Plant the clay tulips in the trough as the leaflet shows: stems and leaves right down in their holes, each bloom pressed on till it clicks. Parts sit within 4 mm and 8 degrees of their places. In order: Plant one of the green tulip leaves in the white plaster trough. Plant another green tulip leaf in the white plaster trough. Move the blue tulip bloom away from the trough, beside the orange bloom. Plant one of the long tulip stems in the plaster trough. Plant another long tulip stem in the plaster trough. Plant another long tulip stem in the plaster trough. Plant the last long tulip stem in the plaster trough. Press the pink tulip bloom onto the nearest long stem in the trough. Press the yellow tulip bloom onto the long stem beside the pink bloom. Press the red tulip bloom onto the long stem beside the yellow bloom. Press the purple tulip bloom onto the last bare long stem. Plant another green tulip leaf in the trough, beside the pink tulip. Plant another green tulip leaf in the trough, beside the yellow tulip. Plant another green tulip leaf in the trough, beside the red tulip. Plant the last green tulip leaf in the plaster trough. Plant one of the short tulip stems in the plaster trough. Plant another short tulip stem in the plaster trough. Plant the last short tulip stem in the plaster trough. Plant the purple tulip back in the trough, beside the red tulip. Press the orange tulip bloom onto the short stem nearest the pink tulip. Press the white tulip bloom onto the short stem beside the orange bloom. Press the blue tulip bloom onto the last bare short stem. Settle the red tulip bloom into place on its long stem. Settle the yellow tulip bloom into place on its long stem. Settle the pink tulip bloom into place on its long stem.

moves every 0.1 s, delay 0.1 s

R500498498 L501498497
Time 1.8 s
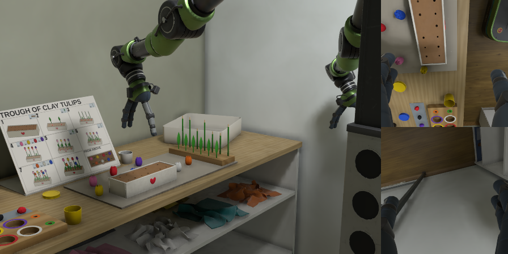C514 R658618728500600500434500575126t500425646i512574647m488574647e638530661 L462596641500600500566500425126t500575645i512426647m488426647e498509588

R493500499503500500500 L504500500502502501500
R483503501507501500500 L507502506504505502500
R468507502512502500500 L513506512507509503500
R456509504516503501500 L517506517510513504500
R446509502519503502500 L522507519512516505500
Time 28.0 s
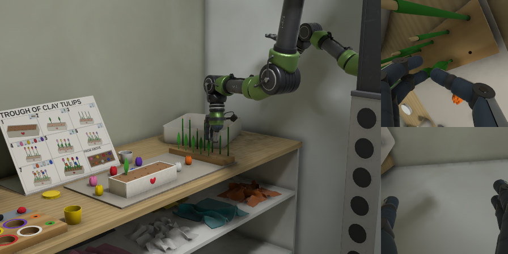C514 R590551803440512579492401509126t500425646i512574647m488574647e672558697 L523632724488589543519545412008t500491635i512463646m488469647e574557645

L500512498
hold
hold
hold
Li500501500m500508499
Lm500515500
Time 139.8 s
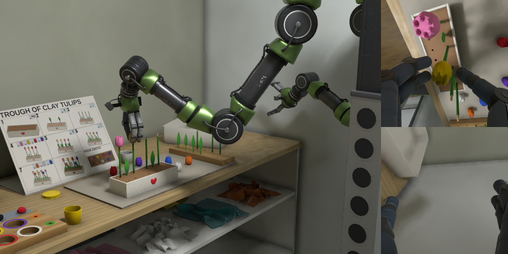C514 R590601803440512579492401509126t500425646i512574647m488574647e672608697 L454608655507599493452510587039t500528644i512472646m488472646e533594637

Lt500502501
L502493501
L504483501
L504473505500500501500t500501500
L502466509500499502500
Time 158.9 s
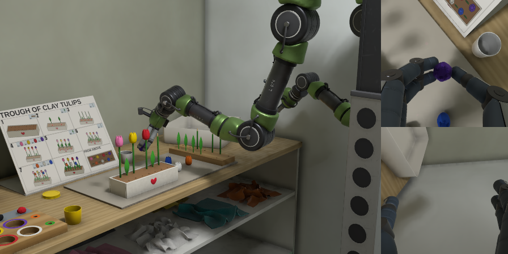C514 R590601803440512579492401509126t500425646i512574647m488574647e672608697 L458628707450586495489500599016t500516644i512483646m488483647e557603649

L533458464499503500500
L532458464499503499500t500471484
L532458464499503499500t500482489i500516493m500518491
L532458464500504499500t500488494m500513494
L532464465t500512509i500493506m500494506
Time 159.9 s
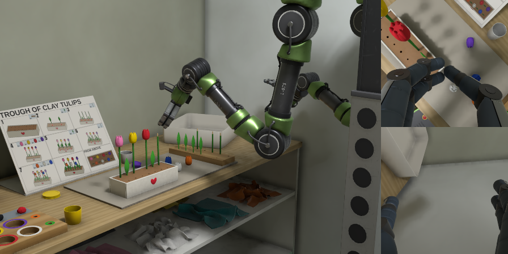C514 R590601803440512579492401509126t500425646i512574647m488574647e672608697 L479602684449586499497500600000t500507645i512492646m488494647e569607639

Lt500485492i500512495m500513494
Lt500475483i500520489m500522488
Lt500473482i500522488m500523487
R501498499 L501498499t500481489i500515492m500517491
R501492500e500493500 L501493499t500490495i500509496m500510495e500493500
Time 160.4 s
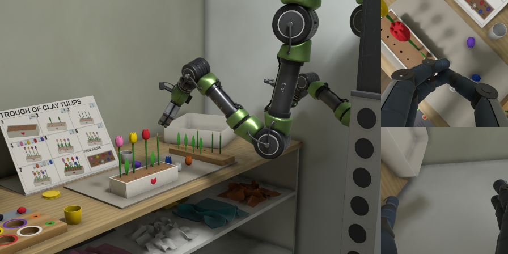C514 R590601803440512579492401509126t500425646i512574647m488574647e672608697 L479602684450586499497500600000t500499641i512499644m488500644e569607639

R501484500e500485500 L501485499t500497498i500504499m500505498e501485500
R501479500e500478500 L501479500t500502501i500499501m500499500e501478500
R501480499e500479500 L501480500t500505502i500497501m500497501e501479500
R501487499e500486500 L501486500i500497501e501486500
Lt500504501
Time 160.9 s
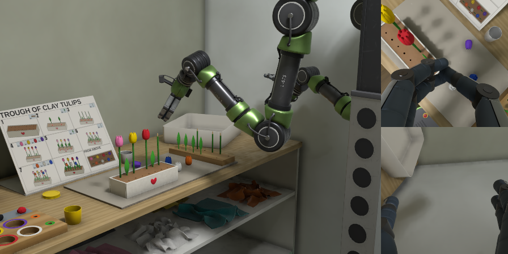C514 R590593803440512579492401509126t500425646i512574647m488574647e672600697 L479595684449586499497500600000t500503643i512496646m488498646e569600639

L501498499
hold
Li500498501m500498501
Lt500503501
hold
L500500500499501501500t500505501i500498500m500496501
L499502501496503502500t500513502i500490501m500488502
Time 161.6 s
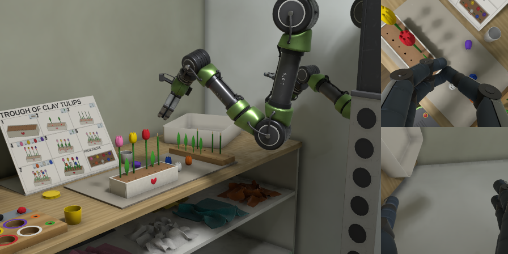C514 R590593803440512579492401509126t500425646i512574647m488574647e672600697 L479595684449586499497500600000t500505643i512494646m488496646e569599639

L498504503492506504500t500523502i500480501m500478502
L497506504488509505500t500524501i500477500m500474500
L496508505485511506500
L495510506484512507500m500489499
L494510506483512508500t500503500i500496500m500496499
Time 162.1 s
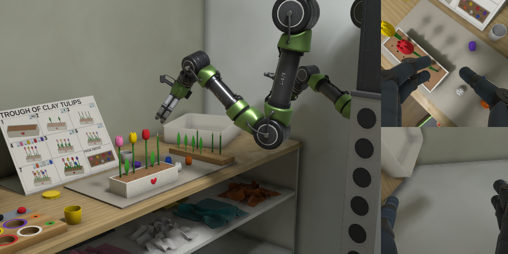C514 R590593803440512579492401509126t500425646i512574647m488574647e672600697 L477598686442581491510518598044t500531645i512471647m488470647e569599640

L495510505483512508500
L495510505483513507500t500499501m500501500
L495511505483514506500
L495511505483514505500
L494510505484515505500t500499500i500501500m500501500
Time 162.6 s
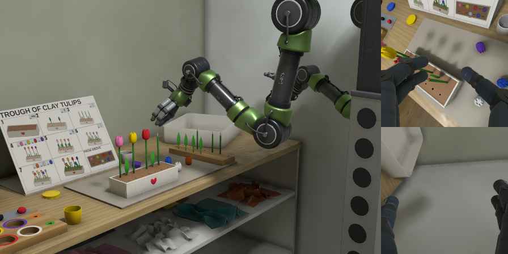C514 R590593803440512579492401509126t500425646i512574647m488574647e672600697 L474602688432571484525544586044t500531646i512470647m488470647e569599641

L494510505484515504500
L495509505484515504500
L495510505484515503500
L495510505484515503500
L494510505484516503500
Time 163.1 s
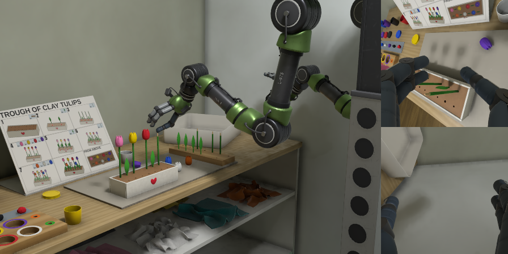C514 R590593803440512579492401509126t500425646i512574647m488574647e672600697 L471606690425564483538563568043t500531645i512471647m488470647e569599642

L494509504484516502500
L494509504484516501500
L495509504485517500500
L495509504485517500500
L495509504485517500500
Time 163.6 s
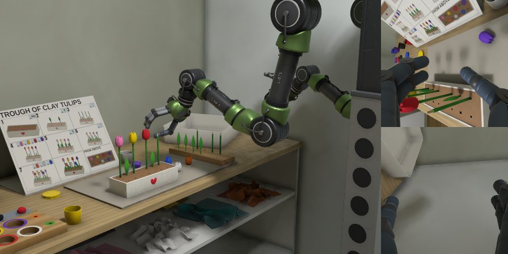C514 R590593803440512579492401509126t500425646i512574647m488574647e672600697 L468611693419558489551578537043t500531645i512471647m488470647e567598644

L494509504485517500500
L494509504485517499500
L494509504485517499500
L494509504485517498500
L495508504487515497500
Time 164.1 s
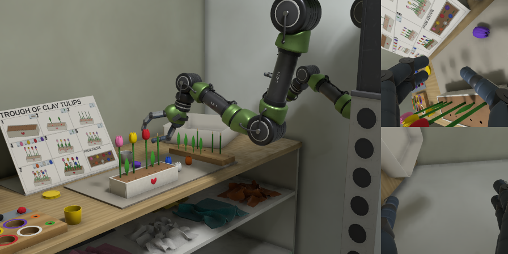C514 R590593803440512579492401509126t500425646i512574647m488574647e672600697 L465615695418557496557582507043t500531645i512471647m488470647e565598646

hold
hold
L501500499
hold
hold
L498503501495506499500
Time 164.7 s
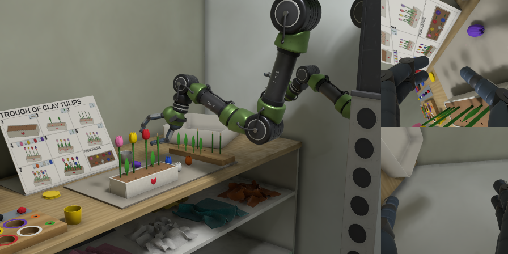C514 R590593803440512579492401509126t500425646i512574647m488574647e672600697 L464617696419559500559581494043t500531645i512471647m488470647e563597647

L496506503490512497500
L494508504487516496500
L494508504486517495500
L494508504486518495500
L494508504486518495500
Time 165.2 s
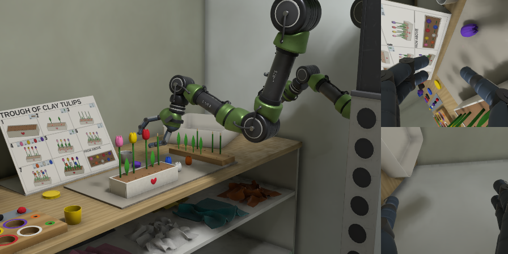C514 R590593803440512579492401509126t500425646i512574647m488574647e672600697 L462620698423563505559575470043t500531645i512471647m488470647e561596649

L494508504487517495500
L494508503487517494500
L494508504487517492500
L493507504487517492500
L493508504487516492500
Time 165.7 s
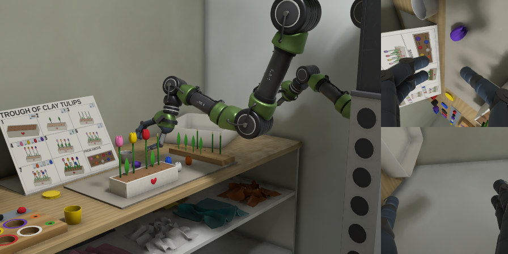C514 R590593803440512579492401509126t500425646i512574647m488574647e672600697 L459625700433573512553559438043t500531645i512471647m488470647e554594654

L494508504487516492500
L494508505487516492500
L494508505487517491500
L493507505487516491500
L493507504488516490500
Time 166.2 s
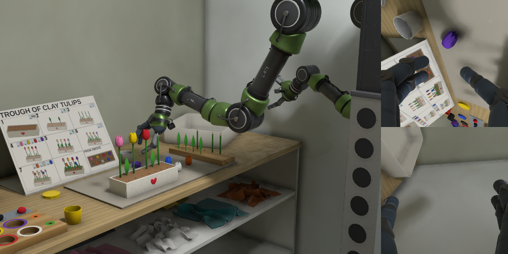C514 R590593803440512579492401509126t500425646i512574647m488574647e672600697 L456629702446583511541538417043t500531645i512471647m488470647e547589659

L493507504488515489500
L493508504488515489500
L493508505488515489500
L494508505488515488500
L494507505488515489500
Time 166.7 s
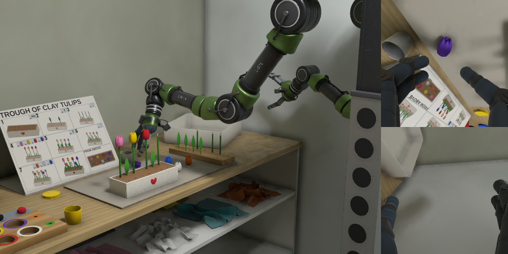C514 R590593803440512579492401509126t500425646i512574647m488574647e672600697 L453633704463593506524516404043t500531645i512471647m488470647e538582666

L494506505489514489500
L495505504491512491500
L497504503493509493500
hold
L500500500498502499500
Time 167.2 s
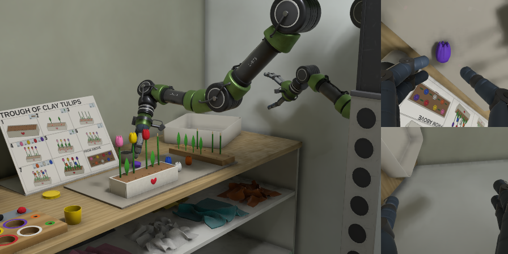C514 R590593803440512579492401509126t500425646i512574647m488574647e672600697 L451636706476597498509501400043t500531645i512471647m488470647e531575672

hold
hold
hold
L501507500
L502516500
L502521499
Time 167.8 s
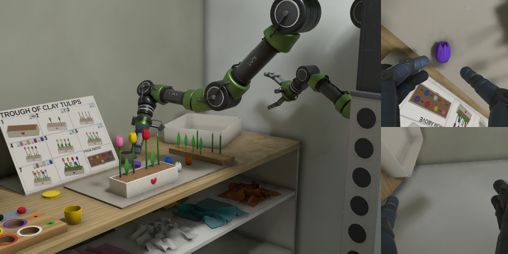C514 R590593803440512579492401509126t500425646i512574647m488574647e672600697 L451637706476597498509500400043t500531645i512471647m488470647e531574672

L501522499
L501520499
L501517499
L501511500
hold
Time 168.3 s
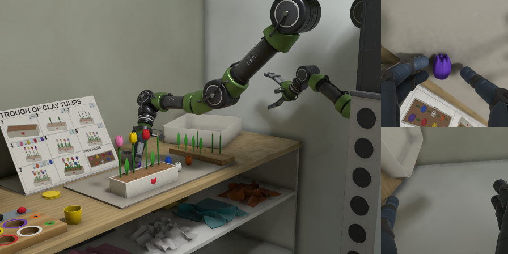C514 R590593803440512579492401509126t500425646i512574647m488574647e672600697 L451646706476597498509500400043t500531645i512471647m488470647e530573673

hold
Li500499500
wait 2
Lt500495500i500504501m500506500
hold
Lt500495500
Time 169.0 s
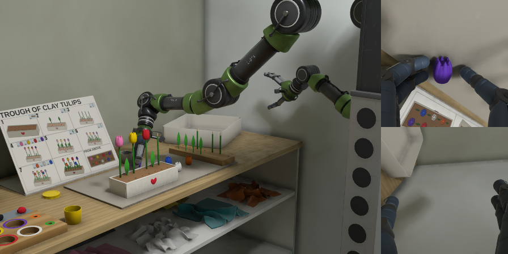C514 R590593803440512579492401509126t500425646i512574647m488574647e672600697 L451647706476597498509500400040t500529645i512472646m488472647e530573673

Lt500495500i500505500m500506500
Lt500495500i500506500m500506500
Lt500495500
Lt500495500i500506500m500506500
Lt500495500i500507499m500506500
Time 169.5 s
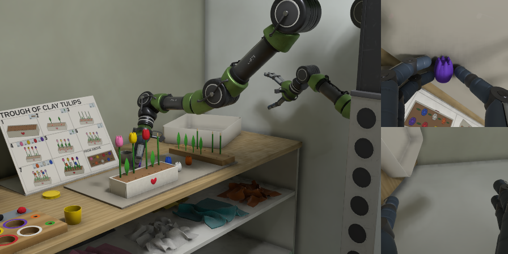C514 R590593803440512579492401509126t500425646i512574647m488574647e672600697 L451647707475597499509501400027t500521645i512474647m488480647e530573673

Lt500495500m500506500
Lt500501500i500507499m500500499
Lt500501500i500506500
Lt500498500i500501500m500504499
Lt500484494i500509497m500513496
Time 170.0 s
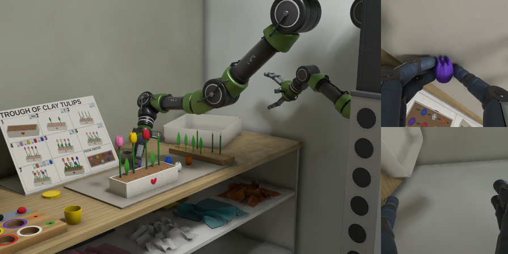C514 R590593803440512579492401509126t500425646i512574647m488574647e672600697 L451647706475597498509501400023t500521646i512480647m488481647e530573673

Lt500473487i500518493m500522492
Lt500467481i500525489m500529487
Li500525489
L502498498t500471484
L502494498i500526489m500530486
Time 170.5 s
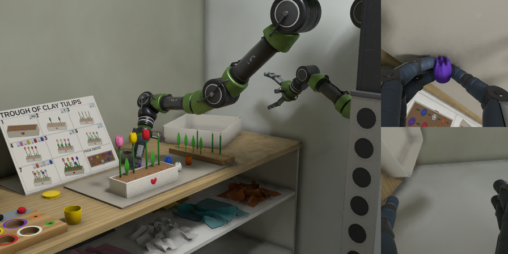C514 R590593803440512579492401509126t500425646i512574647m488574647e672600697 L451647706475597498509500400018t500515644i512480646m488481647e530573673

L501486498t500473486i500524490m500528487
L501476499t500479490i500519492m500524490
L501467500t500480491i500518493m500523491
L501460500
L499460501501499500500
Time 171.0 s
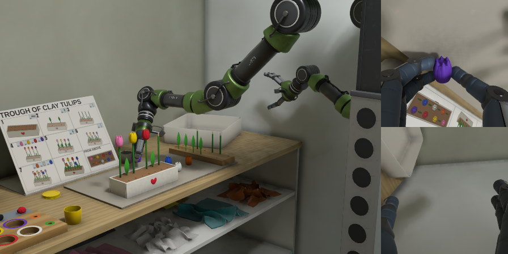C514 R590593803440512579492401509126t500425646i512574647m488574647e672600697 L451638706475597498509500400018t500516644i512480646m488482647e531575672

L496464503503497499500t500476489i500521492m500525490
L494472505507494498500t500473487i500523490m500527488
L493482505511490497500t500478490i500519492m500523490
L493489504515487497500t500479491i500518493m500523491
L492493504517485497500
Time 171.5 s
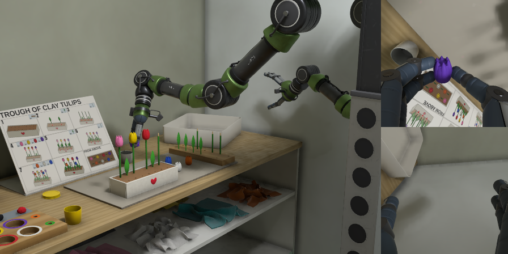C514 R590593803440512579492401509126t500425646i512574647m488574647e672600697 L449626708478597505517509402018t500516644i512480646m488482647e528572671

L493496505517485496500
L492497506518485496500
L492498507518485496500
L491498507518484496500t500478490i500519492m500524490
L491499506517485496500t500479491i500518493m500522491
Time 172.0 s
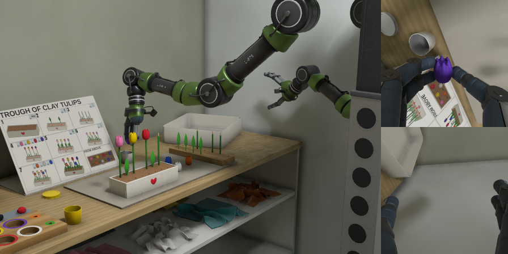C514 R590593803440512579492401509126t500425646i512574647m488574647e672600697 L445625711479595524538530412018t500516644i512480646m488482647e524571668

L492499506517485497500
L494498505518485497500
L497497504518485497500
L499496502517484497500
L500496502514482498500
